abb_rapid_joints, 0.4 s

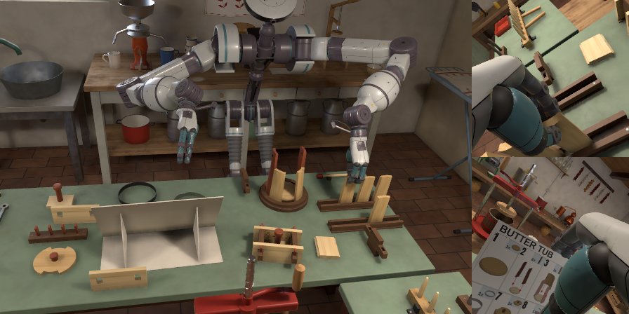R joints 66 65 -31 115 32 -70 47, 777 -431 312, 39 -13 -91, 90 -15 40, 119, tips 21 -14 152, 30 130 154, 6 130 155. L joints 131 51 -124 108 59 -52 72, 760 239 157, -4 0 -100, -100 -1 4, 8, tips 22 -43 153, 34 -70 155, 9 -72 154. Torso joints 478. Base. Camera 2053 -515 1121, -83 17 -54, 17 98 5
T_ROB_R: MoveAbsJ [66.2,64.6,-31.2,114.8,32.3,-69.9,46.8], vmax, fine, tool0;
T_ROB_R: g_MoveTo 119.0;
T_ROB_R: Set_thumb [21.4,-13.6,151.9];
T_ROB_R: Set_index [29.9,129.6,153.6];
T_ROB_R: Set_middle [5.8,130.3,154.5];
T_ROB_L: MoveAbsJ [131.2,51.2,-123.6,108.2,59.3,-51.7,71.7], vmax, fine, tool0;
T_ROB_L: g_MoveTo 7.8;
T_ROB_L: Set_thumb [21.7,-42.7,152.6];
T_ROB_L: Set_index [34.1,-69.7,154.7];
T_ROB_L: Set_middle [8.7,-72.1,154.1];
Set_torso [477.9];
Set_base [0.0,0.0,0.0];

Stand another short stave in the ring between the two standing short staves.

T_ROB_R: MoveAbsJ [65.8,64.4,-31.4,114.5,32.1,-69.7,46.9], vmax, fine, tool0;
T_ROB_R: Set_thumb [21.2,-13.5,151.9];
T_ROB_R: Set_index [30.0,129.5,153.6];
T_ROB_R: Set_middle [5.7,130.2,154.5];
T_ROB_L: MoveAbsJ [133.0,51.3,-123.1,107.2,67.9,-45.1,53.6], vmax, fine, tool0;
T_ROB_L: g_MoveTo 0.0;
T_ROB_L: Set_thumb [23.6,-64.6,144.5];
T_ROB_L: Set_index [31.7,-58.0,150.5];
T_ROB_L: Set_middle [7.8,-61.2,149.2];
Set_torso [480.4];
Set_base [0.1,0.0,0.0];
